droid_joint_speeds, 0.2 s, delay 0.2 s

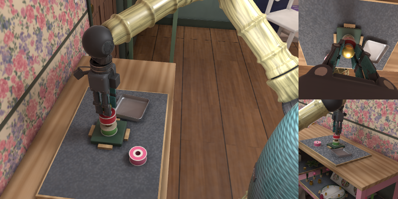R joints 132 24 62 98 -53 -78 -120, 701 0 155, 0 0 -100, 1 -100 0, 31. Torso joints 421. Camera 380 549 730, 23 -72 -66, -95 -32 2

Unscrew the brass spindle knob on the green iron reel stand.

[-0.15, 0.05, 0.21, -0.01, -0.13, -0.14, -1.26, 0.81, 0.000]
